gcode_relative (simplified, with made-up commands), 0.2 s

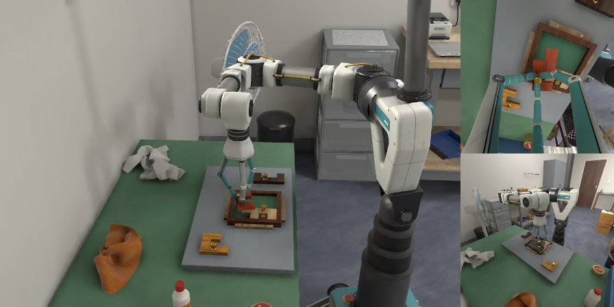R 477 -25 894, 0 0 -100, -93 36 -1, 8, tips 0 -9 199, 9 6 199, -10 6 199. Base. Camera 548 1109 1708, -4 -86 -51, -100 6 -3

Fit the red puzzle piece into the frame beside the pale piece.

G91 G1 X2.4 Y-5.0 Z-7.0 A0.3 B0.2 C-6.7 S7.2
